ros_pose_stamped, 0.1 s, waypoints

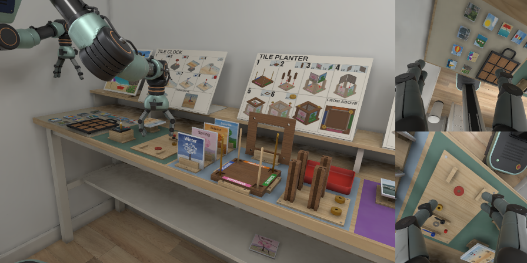R 361 -441 893, 0 1 -100, -31 95 1, 82, tips 0 -54 146, 12 46 146, -12 46 146. L 625 160 1045, 0 0 -100, 0 -100 0, 126, tips 0 75 145, 12 -74 147, -12 -74 147. Base. Camera -519 -833 1207, 92 24 -31, 26 -96 4
right_pose: {position: {x: 0.3614, y: -0.4409, z: 0.8929}, orientation: {x: 0.155, y: -0.988, z: -0.004, w: 0.001}}
right_gripper: {position: 0.0825}
right_thumb: {thumb_x: 0.0000, thumb_y: -0.0539, thumb_z: 0.1458}
right_index: {index_x: 0.0115, index_y: 0.0457, index_z: 0.1462}
right_middle: {middle_x: -0.0115, middle_y: 0.0457, middle_z: 0.1462}
left_pose: {position: {x: 0.6248, y: 0.1597, z: 1.0452}, orientation: {x: -1.000, y: 0.000, z: 0.001, w: 0.001}}
left_gripper: {position: 0.1261}
left_thumb: {thumb_x: 0.0000, thumb_y: 0.0752, thumb_z: 0.1454}
left_index: {index_x: 0.0115, index_y: -0.0741, index_z: 0.1465}
left_middle: {middle_x: -0.0115, middle_y: -0.0741, middle_z: 0.1465}
base: {forward: 0.0000, left: 0.0000, turn_left: 0.000}

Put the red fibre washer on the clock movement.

right_pose: {position: {x: 0.3611, y: -0.4472, z: 0.8429}, orientation: {x: 0.379, y: -0.926, z: 0.000, w: 0.001}}
right_gripper: {position: 0.0515}
right_thumb: {thumb_x: 0.0000, thumb_y: -0.0404, thumb_z: 0.1394}
right_index: {index_x: 0.0115, index_y: 0.0261, index_z: 0.1311}
right_middle: {middle_x: -0.0115, middle_y: 0.0261, middle_z: 0.1312}
left_pose: {position: {x: 0.6246, y: 0.1601, z: 1.0450}, orientation: {x: -1.000, y: 0.000, z: 0.001, w: 0.001}}
base: {forward: 0.0004, left: 0.0004, turn_left: 0.000}
